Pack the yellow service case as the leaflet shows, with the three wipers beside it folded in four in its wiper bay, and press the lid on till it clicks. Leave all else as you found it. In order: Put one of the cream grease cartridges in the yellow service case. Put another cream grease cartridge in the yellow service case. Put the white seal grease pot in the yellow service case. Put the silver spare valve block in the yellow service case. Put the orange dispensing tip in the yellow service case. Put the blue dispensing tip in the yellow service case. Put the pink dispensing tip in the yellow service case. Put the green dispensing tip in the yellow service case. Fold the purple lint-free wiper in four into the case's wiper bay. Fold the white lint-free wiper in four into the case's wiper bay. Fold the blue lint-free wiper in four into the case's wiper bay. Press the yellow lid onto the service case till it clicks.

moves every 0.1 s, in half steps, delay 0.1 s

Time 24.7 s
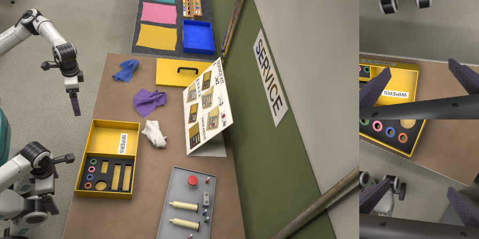C550 R423752358500600500527500404128e377681298 L421739458500600500473500596128e373683515

hold
B501500497
B503500488
B506500475
B508500463
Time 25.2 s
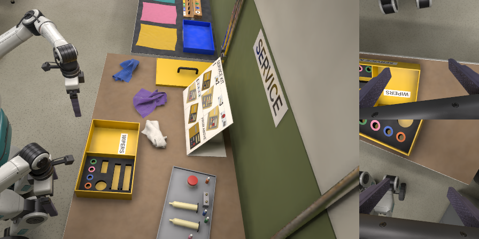C550 R422752355500600500524500403128e374681297 L423739455500600500476500597128e378683514

R500500498 L500500498 B511499452
R498500498 L500500498 B513499443
B515499435
B517499429
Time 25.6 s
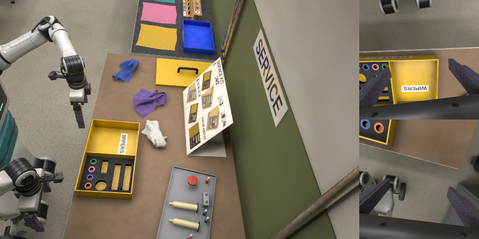C550 R415752339500600500507500400128e358681290 L434739438500600500493500600128e399683503

L500500498 B518499425
B518499423
B517499424
B516499427
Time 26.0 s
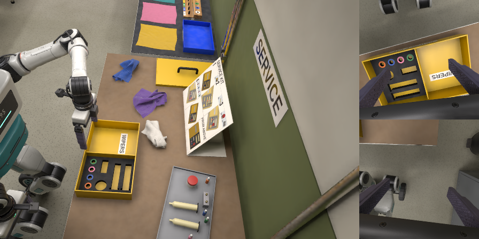C550 R403752321500600500484500401128e336681286 L444740412500600500516500599128e425683484

B516499431
B515499437
B513499446
L500500502 B510499456
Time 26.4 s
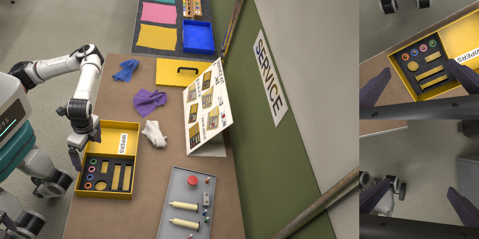C550 R391752309500600500467500406128e321682285 L447740391500600500533500594128e439683468

B507500466
B505500478
hold
R502500500 L502500502 B501500503
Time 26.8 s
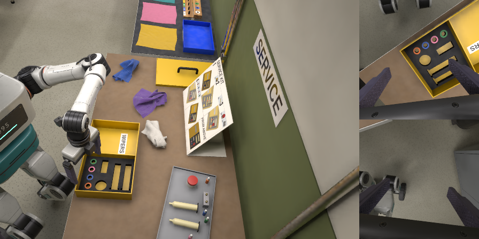C550 R384752303501600500459500409128e311681287 L447740381500600500541500591128e447683455

B500500512
B501500521
R502500500 B502500530
L500500502 B503500539
